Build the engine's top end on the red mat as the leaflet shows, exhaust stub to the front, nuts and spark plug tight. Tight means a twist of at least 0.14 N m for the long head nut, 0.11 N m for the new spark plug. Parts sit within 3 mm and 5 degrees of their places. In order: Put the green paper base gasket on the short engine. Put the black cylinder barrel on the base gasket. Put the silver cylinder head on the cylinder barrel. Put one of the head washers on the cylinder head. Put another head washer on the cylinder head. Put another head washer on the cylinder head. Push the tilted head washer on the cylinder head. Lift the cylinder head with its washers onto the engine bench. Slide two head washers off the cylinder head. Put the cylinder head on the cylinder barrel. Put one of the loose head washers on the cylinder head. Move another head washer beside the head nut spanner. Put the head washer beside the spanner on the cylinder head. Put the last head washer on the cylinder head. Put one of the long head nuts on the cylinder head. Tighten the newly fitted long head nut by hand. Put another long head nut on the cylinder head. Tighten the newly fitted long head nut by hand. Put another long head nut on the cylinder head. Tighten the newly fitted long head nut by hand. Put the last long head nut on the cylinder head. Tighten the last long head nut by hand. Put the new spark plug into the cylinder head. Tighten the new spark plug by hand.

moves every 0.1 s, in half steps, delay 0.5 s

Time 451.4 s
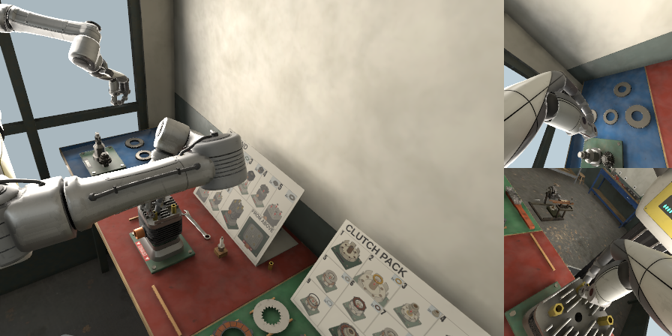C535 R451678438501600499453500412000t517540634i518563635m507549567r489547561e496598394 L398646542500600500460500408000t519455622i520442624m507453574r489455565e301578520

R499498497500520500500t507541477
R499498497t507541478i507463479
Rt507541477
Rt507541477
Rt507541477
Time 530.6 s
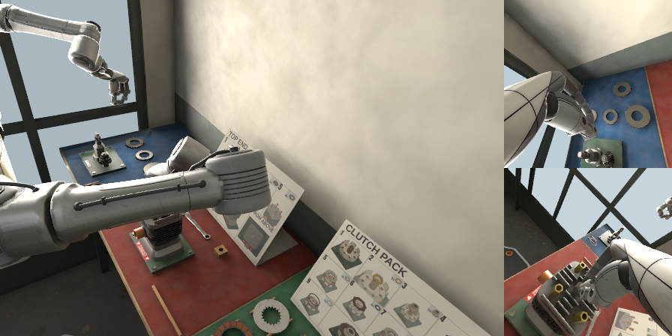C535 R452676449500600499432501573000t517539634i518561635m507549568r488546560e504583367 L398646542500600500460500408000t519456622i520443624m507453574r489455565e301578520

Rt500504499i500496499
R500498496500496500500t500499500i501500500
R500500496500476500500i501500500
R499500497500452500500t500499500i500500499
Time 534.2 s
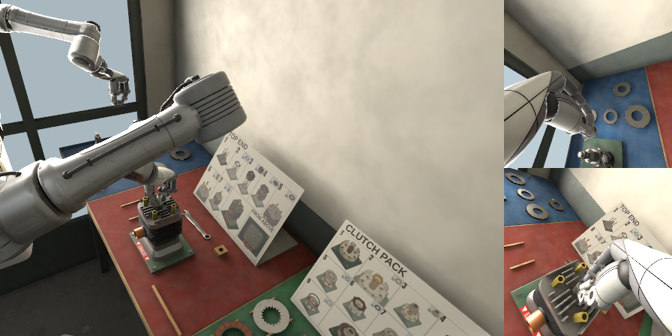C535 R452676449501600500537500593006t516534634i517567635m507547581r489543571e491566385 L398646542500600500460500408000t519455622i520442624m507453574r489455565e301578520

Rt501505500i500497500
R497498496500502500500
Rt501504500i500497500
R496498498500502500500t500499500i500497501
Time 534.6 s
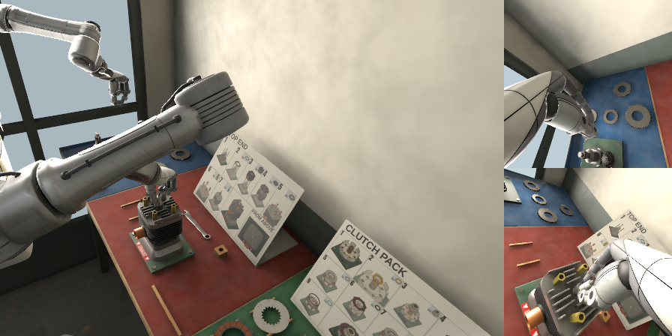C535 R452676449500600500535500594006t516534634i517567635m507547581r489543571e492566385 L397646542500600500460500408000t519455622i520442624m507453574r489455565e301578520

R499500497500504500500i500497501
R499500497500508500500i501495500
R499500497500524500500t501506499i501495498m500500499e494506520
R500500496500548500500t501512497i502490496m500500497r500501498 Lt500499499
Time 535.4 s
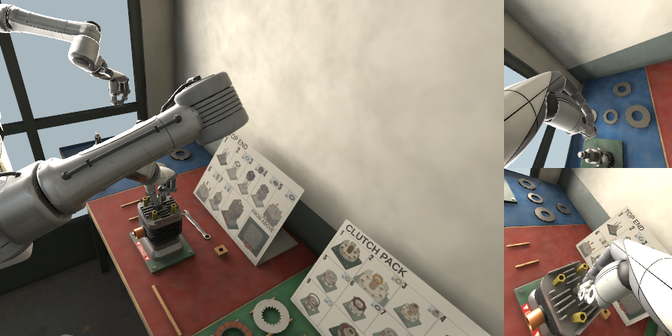C535 R452676449500600500540500592002t516536635i517562636m507547581r489543571e492566385 L398646542500600500460500408000t519455622i520442624m507453574r489455565e301578520

R496500498498610499500t502518494m500500497r500500497
R498500499500608500500t502518494m500500497r500500497 Lt500498499
R498500499500608500500t502517494m500500497r500501497
R498498499500608500500t502517494m500500497r500501497
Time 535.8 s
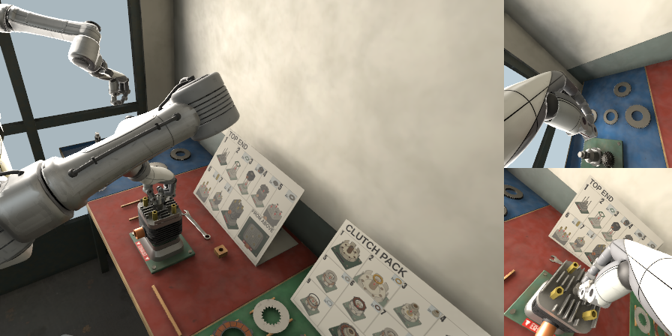C535 R452676449500600500588500548000t517538634i519561635m507547576r489544568e485571399 L398646542500600500460500408000t519456622i520443624m507453574r489455565e301578520

R497500501500610500500t502517494m500500497r500501497
R498500499500608500500t502517494m500500497r500501498e495528513
R500500500500610500500e496512507
R500498500500610500500t502517494m500501498r500502499
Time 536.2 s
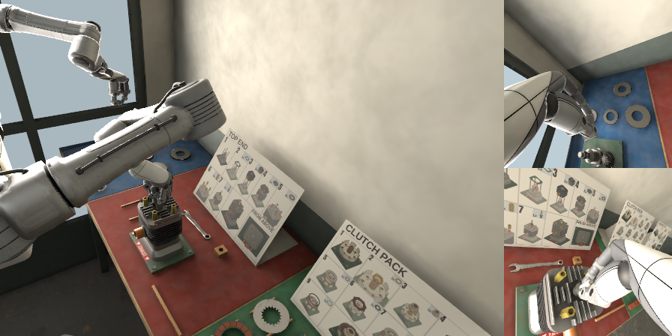C535 R452676449500600500596500472000t517539634i519561635m507547572r489544564e481581409 L398646542500600500460500408000t519456622i520443624m507453574r489455565e301578520

R500498500502610501500
R500500500502608501500
R501500498502608501500
R501500498502608501500
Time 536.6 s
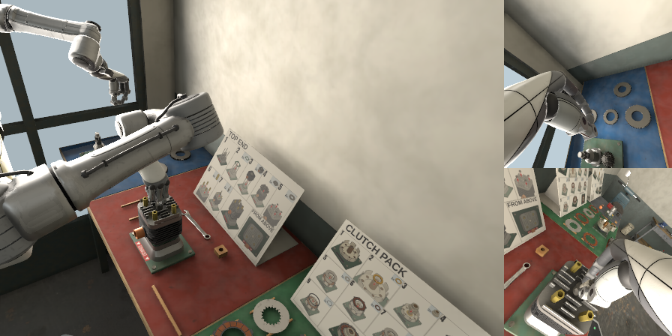C535 R451676449500600500549499413000t517539634i519561635m507547569r489545561e480587412 L398646542500600500460500408000t519456622i520443624m507453574r489455565e301578520

R503498499502610501500
R503498499502610501500
R501500498502610501500
R501500498502610501500
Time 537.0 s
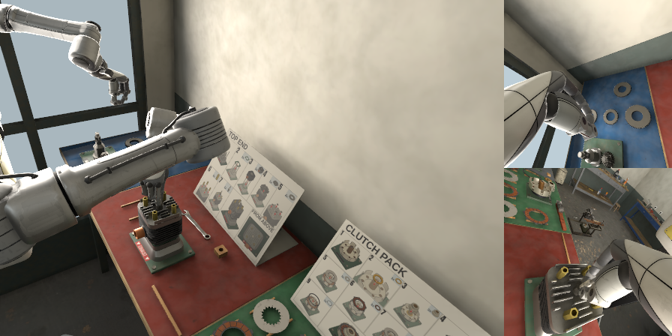C535 R451676449501600499483500401000t517539634i519562635m507548568r489547560e485592408 L398646542500600500460500408000t519456622i520443624m507453574r489455565e301578520

R502500496502610501500
R502500496502610501500
R502500496502610501500
R502500496503610499500t503517494i501484494 Lt500498500
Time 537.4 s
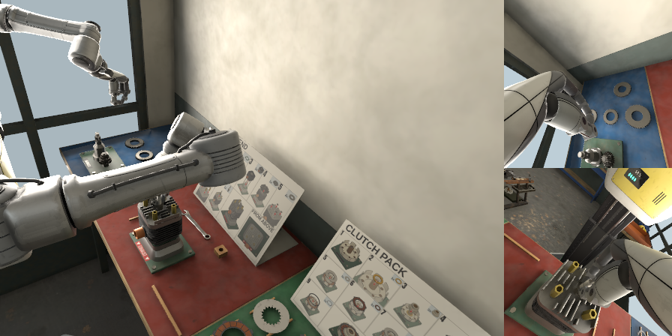C535 R451676449501600499414500449000t517539634i519561635m507548568r489547560e498598391 L398646542500600500460500408000t519456622i520443624m507453574r489455565e301578520

R502500496503610499500
R500500496504602500500
R501498498504566502500
hold
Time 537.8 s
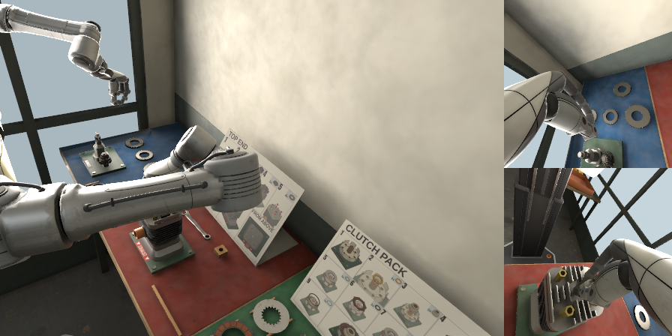C535 R452676449501600498403501525000t517539634i519561635m507548568r489547560e505596373 L398646542500600500460500408000t519456622i520443624m507453574r489455565e301578520

hold
hold
Rt502514496i502488496
R499500497501494498500t501504499i501496499
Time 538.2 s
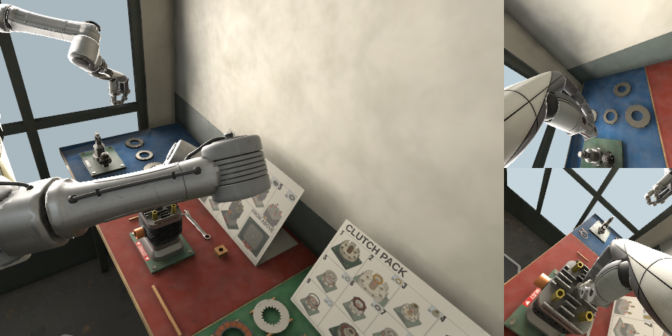C535 R452676449500600500439500579000t517539634i517561635m507548567r489547560e503579368 L397646542500600500460500408000t519456622i520443624m507453574r489455565e301578520

R499500497501476498500t500499500i500500499
R499500497500452500500i500501500
R501500498500424500500t500499500 Lt500497499
R501500498500404500500i500501500
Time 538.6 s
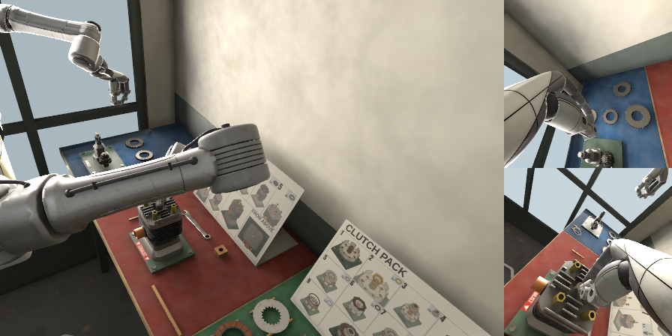C535 R452676449499600500441500580000t517539634i517561635m507548567r489547560e503579368 L398646542500600500460500408000t519456622i520442624m507453574r489455565e301578520

R498498499499392502500t500497500i500502500
R496498498499390502500i499503499
R496498498500390500500
R497498496498390499500m500500501
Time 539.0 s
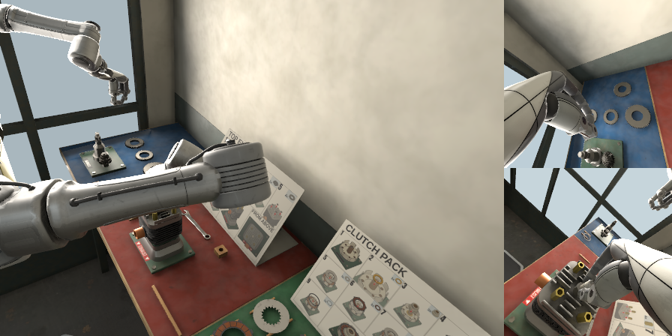C535 R452676449501600500418501558003t516537635i517563636m507548567r489547560e506590367 L398646542500600500460500408000t519456622i520442624m507453574r489455565e301578520

R497498496499392497500m500500502r500498505
R497498496499392497500i500500501m500499508 Lt500498499
R499498497499390497500m500499505r500499506
R499498497497390496500m500498505r500499506e445478580
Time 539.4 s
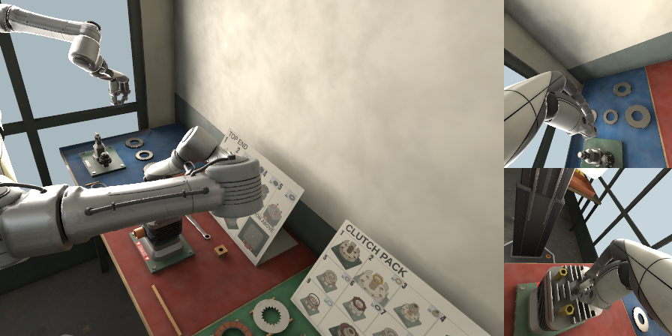C535 R452676449499600500400499494006t516534635i517566635m507548567r489547560e504599376 L398646542500600500460500408000t519455622i520442624m507453574r489455565e301578520

R497498496499390497500m500498504r500499505
R497498496499390497500
R500498496499390497500m499500502r500499502
R500498496500390496500m499501502e458456537
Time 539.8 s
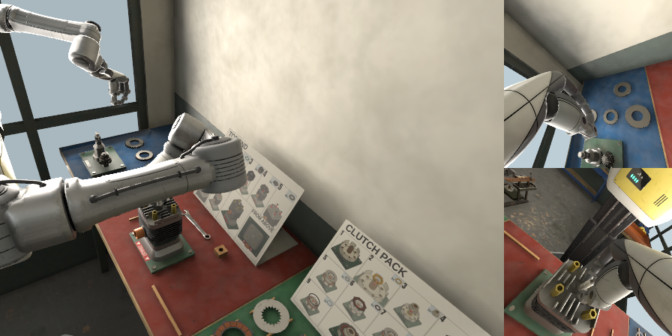C535 R452676449499600501433500426007t516534634i517568636m507547572r489545565e496601394 L398646542500600500460500408000t519455622i520442624m507453574r489455565e301578520

R500498496499392497500
R500498496499392497500m500501502
R501496498501390498500
R502498496501390498500m500501502
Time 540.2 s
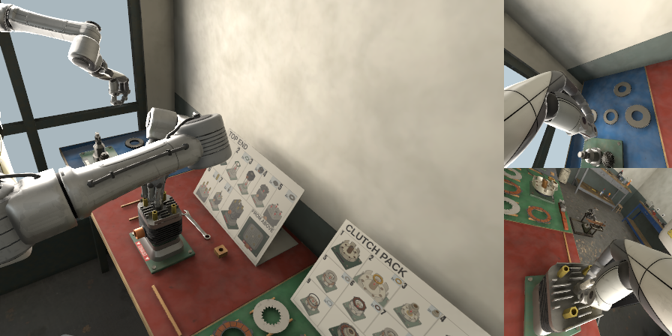C535 R451676449499600500505500400006t516534634i517567636m507545577r489544570e487596407 L397646542500600500460500408000t519455622i520442624m507453574r489455565e301577520

R500498496501392498500m500501501
R500496496501392498500e507450474
R500496496500392500500
R502496496500392500500
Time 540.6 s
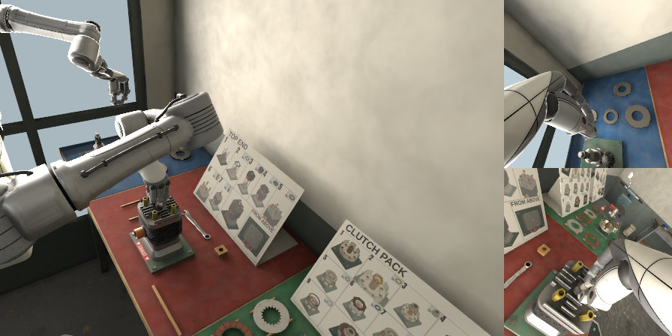C535 R452677449500600500574500432006t516534634i517567636m507546579r489543571e481587411 L397646542500600500460500408000t519455622i520442624m507453574r489455565e301578520

R501498498502390501500e533462436
R499498497502390501500
R500498496502392501500
R500496496502400501500e532470422
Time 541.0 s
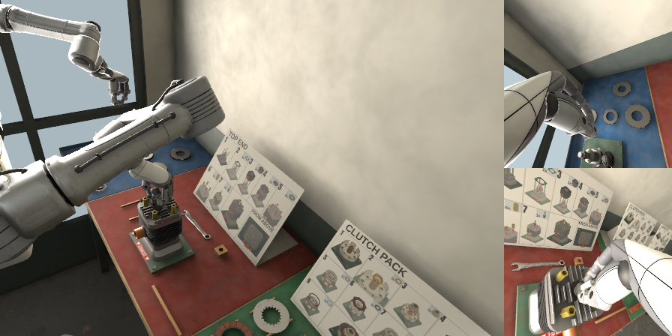C535 R452676449500600500599500514007t516534634i517567636m507547580r489543571e482575406 L398646542500600500460500408000t519455622i520442624m507453574r489455565e301578520

R500496496502434501500
hold
R499498497501496503500
Lt500499499
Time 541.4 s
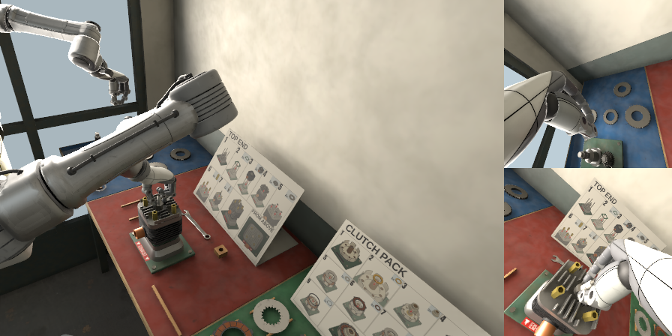C535 R452677449500600499568500573007t516534634i517567636m507547580r489543571e487569396 L398646542500600500460500408000t519455622i520442624m507453574r489455565e301578520

hold
Rt500502500i500497500
Rt501506500i501494500
R499498497500502500500i501494500
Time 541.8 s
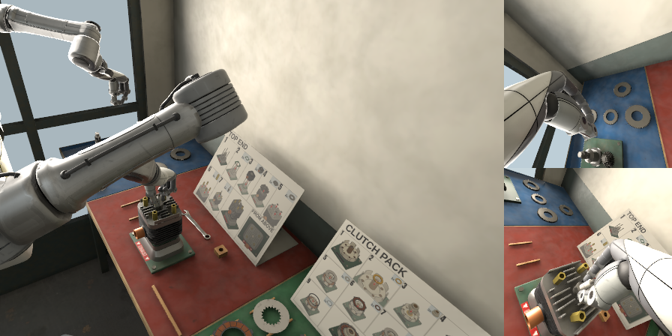C535 R452676449501600500535500594007t516534634i517567636m507547580r489543571e491565386 L398646542500600500460500408000t519455622i520442624m507453574r489455565e301578520

Rt501505500i501493500
R498500499500502500500t500502499 Lt500498500
R499500497500504500500t501508498i501491497m500500499r500500499
R497500496500508500500t501515495i502486494m500500496r500500497
